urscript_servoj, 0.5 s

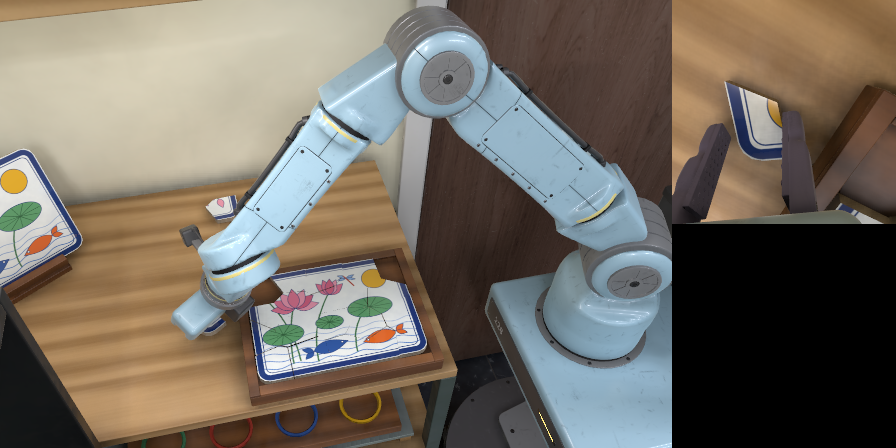R joints 18 40 20 102 -69 41 -98, 629 -105 871, 26 -32 -91, -78 -63 0, 41. Torso joints 469. Base. Camera 568 486 1648, -14 -67 -73, -98 21 -1
servoj([0.3200, 0.7068, 0.3419, 1.7726, -1.1961, 0.7229, -1.7047])
rq_move(111)
set_torso([0.469])
set_base([0.000, 0.000, 0.0000])

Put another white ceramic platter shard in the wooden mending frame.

servoj([0.3226, 0.7008, 0.3457, 1.7714, -1.1906, 0.7292, -1.7145])
rq_move(150)
set_base([0.000, 0.000, -0.0001])
